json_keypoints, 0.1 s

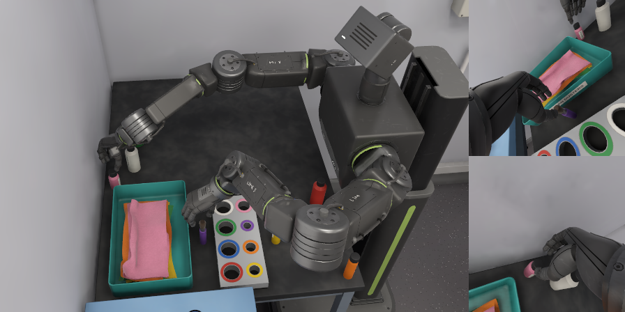R 724 -77 105, 14 14 -98, 70 -71 0, 35, tips 12 15 104, 17 63 105, 4 63 106, -11 63 102, -23 65 91. L 485 137 124, 0 0 -100, -100 0 0, 27, tips 12 -20 105, 18 -59 106, 3 -59 105, -11 -59 103, -24 -61 92. Base. Camera 510 853 1107, -10 -68 -73, -99 12 3
{"right": {"points": [707.7, -93.9, 222.2, 705.2, -57.5, 104.6, 743.7, -96.8, 104.5], "thumb": [12.3, 15.5, 104.4], "index": [17.5, 63.1, 105.4], "middle": [3.6, 63.1, 105.6], "ring": [-10.7, 63.3, 102.3], "little": [-23.1, 65.0, 91.5]}, "left": {"points": [484.8, 136.1, 243.8, 461.2, 136.4, 123.8, 508.4, 136.6, 123.7], "thumb": [12.3, -19.6, 104.7], "index": [17.8, -59.5, 105.6], "middle": [3.5, -59.4, 105.1], "ring": [-10.7, -59.1, 102.5], "little": [-23.6, -60.8, 92.1]}, "base": [0.0, 0.0, 0.000]}

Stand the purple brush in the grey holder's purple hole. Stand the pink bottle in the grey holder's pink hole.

{"right": {"points": [709.2, -96.0, 217.4, 706.5, -59.7, 99.8, 745.1, -98.9, 99.7], "thumb": [12.5, 15.4, 104.4], "index": [17.4, 63.2, 105.4], "middle": [3.6, 63.2, 105.6], "ring": [-11.0, 64.1, 101.9], "little": [-23.5, 64.8, 91.7]}, "left": {"points": [484.8, 135.9, 240.0, 461.1, 136.2, 120.1, 508.4, 136.4, 120.0], "thumb": [11.7, -19.6, 104.6], "index": [17.8, -59.4, 105.6], "little": [-23.6, -61.0, 92.1]}, "base": [0.0, -0.1, 0.001]}
